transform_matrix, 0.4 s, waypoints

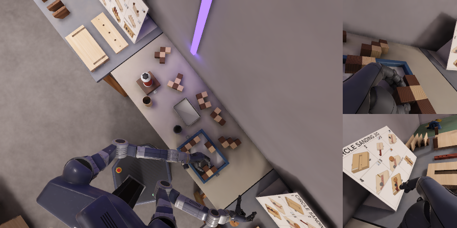R 341 -587 140, 79 -21 -58, -26 -97 0, 96, tips 15 -12 123, 23 106 124, 6 106 125, -10 40 70, -21 39 62. L 382 -302 40, -26 -81 -52, -95 31 0, 28, tips 15 -24 124, 24 -67 126, 6 -67 125, -10 -43 55, -22 -42 51. Base. Camera 424 -21 1457, 8 5 -100, 57 -82 0
right matrix: 0.558 -0.257 0.789 0.341 -0.147 -0.966 -0.211 -0.587 0.817 0.002 -0.577 0.140; gripper: 0.096; thumb: 0.015 -0.012 0.123; index: 0.023 0.106 0.124; middle: 0.006 0.106 0.125; ring: -0.010 0.040 0.070; little: -0.021 0.039 0.062
left matrix: -0.164 -0.950 -0.264 0.382 -0.499 0.311 -0.809 -0.302 0.851 0.000 -0.525 0.040; gripper: 0.028; thumb: 0.015 -0.024 0.124; index: 0.024 -0.067 0.126; middle: 0.006 -0.067 0.125; ring: -0.010 -0.043 0.055; little: -0.022 -0.042 0.051
base: 0.000 0.000 0.000

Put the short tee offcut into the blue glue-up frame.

right matrix: 0.558 -0.257 0.789 0.341 -0.146 -0.966 -0.211 -0.587 0.817 0.002 -0.577 0.140; gripper: 0.074; thumb: 0.015 0.003 0.124; index: 0.024 0.087 0.125; middle: 0.006 0.091 0.125; ring: -0.010 0.040 0.066; little: -0.021 0.039 0.060
left matrix: -0.163 -0.950 -0.265 0.382 -0.498 0.311 -0.810 -0.302 0.852 -0.001 -0.524 0.041; gripper: 0.030; thumb: 0.015 -0.022 0.124; index: 0.024 -0.068 0.126; middle: 0.006 -0.068 0.125; ring: -0.010 -0.043 0.056; little: -0.021 -0.041 0.052
